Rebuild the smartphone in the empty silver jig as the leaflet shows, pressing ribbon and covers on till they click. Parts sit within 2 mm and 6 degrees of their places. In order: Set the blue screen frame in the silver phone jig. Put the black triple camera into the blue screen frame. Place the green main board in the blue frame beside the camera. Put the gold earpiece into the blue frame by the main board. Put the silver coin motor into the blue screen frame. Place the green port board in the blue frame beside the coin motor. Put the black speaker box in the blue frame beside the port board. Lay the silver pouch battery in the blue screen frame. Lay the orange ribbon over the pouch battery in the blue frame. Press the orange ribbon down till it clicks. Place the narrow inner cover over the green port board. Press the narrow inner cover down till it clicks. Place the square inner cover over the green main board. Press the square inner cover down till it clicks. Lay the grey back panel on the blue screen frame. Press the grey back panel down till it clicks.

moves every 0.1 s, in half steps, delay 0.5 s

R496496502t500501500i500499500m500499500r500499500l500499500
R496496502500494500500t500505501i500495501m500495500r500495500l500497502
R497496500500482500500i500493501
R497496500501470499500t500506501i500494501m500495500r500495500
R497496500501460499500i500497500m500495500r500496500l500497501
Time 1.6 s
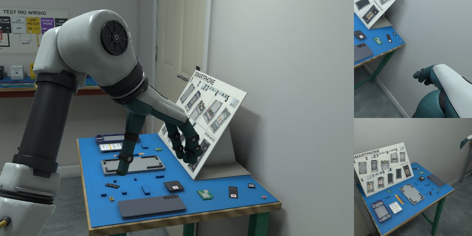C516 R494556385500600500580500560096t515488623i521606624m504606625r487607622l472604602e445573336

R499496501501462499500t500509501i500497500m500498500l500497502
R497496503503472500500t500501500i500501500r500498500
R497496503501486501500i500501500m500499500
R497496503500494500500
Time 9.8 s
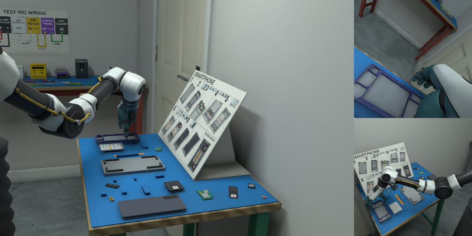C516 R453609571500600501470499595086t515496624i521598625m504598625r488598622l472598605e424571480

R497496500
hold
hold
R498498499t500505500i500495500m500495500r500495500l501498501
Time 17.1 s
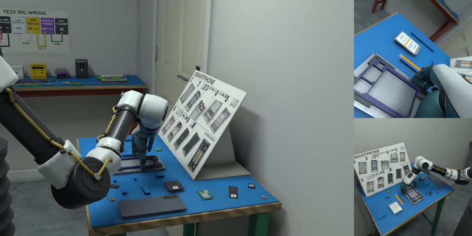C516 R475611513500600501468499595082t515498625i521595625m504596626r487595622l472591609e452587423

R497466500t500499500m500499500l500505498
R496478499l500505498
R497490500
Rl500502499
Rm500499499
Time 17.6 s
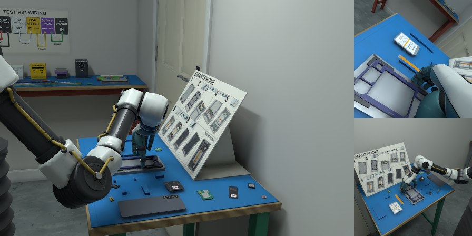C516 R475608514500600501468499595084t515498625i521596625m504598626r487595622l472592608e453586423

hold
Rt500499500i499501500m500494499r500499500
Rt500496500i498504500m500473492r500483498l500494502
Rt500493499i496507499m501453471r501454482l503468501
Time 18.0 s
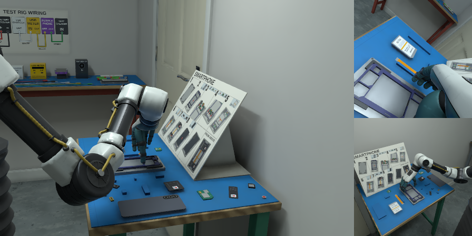C516 R475606514500600501468499595084t515497625i521596625m504597626r487597622l473596607e454585423

Rt500492498i495507498m502458455r503448457l506447479
Rr503467451l506455454
Rm501495484r502490466l502481455
Rt500499500m501498493l501499477
Rm500500495r500500496
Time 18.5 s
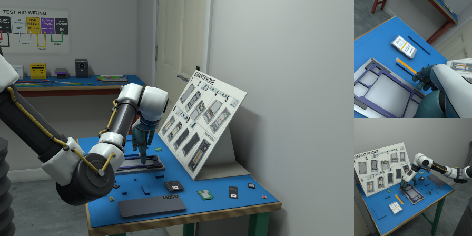C516 R475606514500600501468499595075t515493624i519601625m505565614r487573617l474582611e454585423

Rm500500496l501500498
Rl500500498
hold
hold
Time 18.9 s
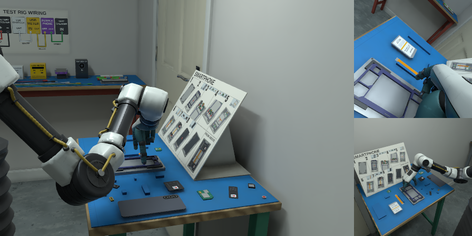C516 R475606514500600501468499595072t515488623i515605623m506543578r490540568l479538563e454585423

Rl500501499
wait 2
R490494484500494500500t500512501i500488502
R482494465500484500500t500516500i500481497
R476492444500468500500t500515497i500484495
R469490431500452500500t500511492i501485483
R464492424500440500500t501512484
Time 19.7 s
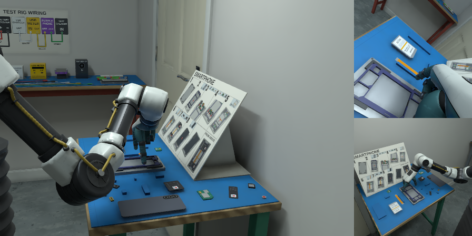C516 R475606514500600501468499595072t515488623i515605623m506543574r490540566l479539560e454585423

R465494425500436500500t500508488i500497493
R465498425500436500500t500504492i500499498
R465502425499436502500t499501500r500500499
R468512435499448502500t500503501i501495498m500500498r500500498l500500498
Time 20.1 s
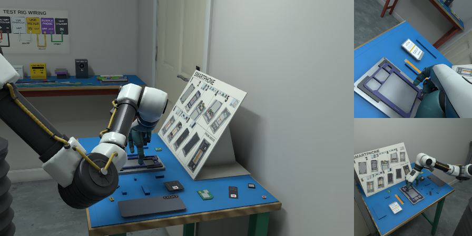C516 R471605505500600500452500588044t515505622i515585620m506543574r490540566l479539560e462578410

R475520449499462502500t500502499i500499500m501500500r500500499l501500500
R485522467499476502500i500501500m500500501r500500501
R493516486500486500500m500500501r500500501l500500501
R497508497t500499499
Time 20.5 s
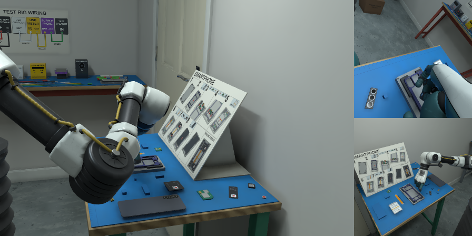C516 R464605488501600501417500556031t516515608i516578608m506543574r490540566l479539560e469565399

hold
hold
hold
hold
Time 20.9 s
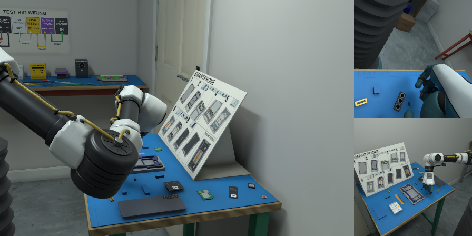C516 R460610479500600501406500534028t516517608i516577608m506543574r490540566l479539559e469563396

R495506496498502499500
R495514493
R495522493500504500500
R495526496500504500500
R498522499
R499512502
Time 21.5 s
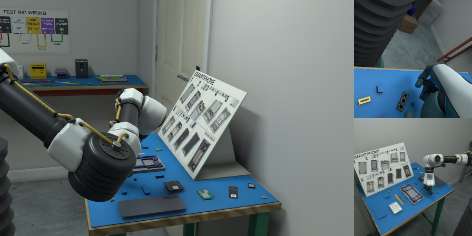C516 R460611479500600500405500533029t516516607i516577608m506543574r490540566l479539560e469564396

R499506502
hold
hold
hold
